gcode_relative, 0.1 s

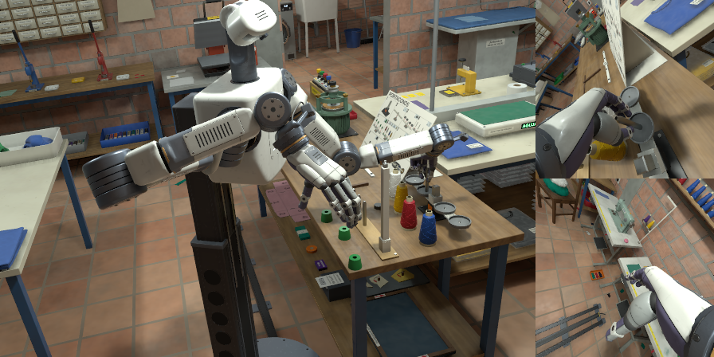R 359 -420 475, 0 -1 -100, 96 -29 0, 96, tips 15 -12 123, 21 106 124, 4 106 125, -13 107 122, -28 104 102. L 529 471 116, 2 0 -100, 55 -84 1, 16, tips 15 -31 125, 24 -62 125, 6 -63 125, -10 -41 66, -22 -40 59. Base. Camera 549 -1262 976, -31 84 -44, 95 30 -10

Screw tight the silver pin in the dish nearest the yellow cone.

T2 G91 G1 X0.1 Y-0.2 Z0.6 A0.1 B0.1 C1.3 S15.8
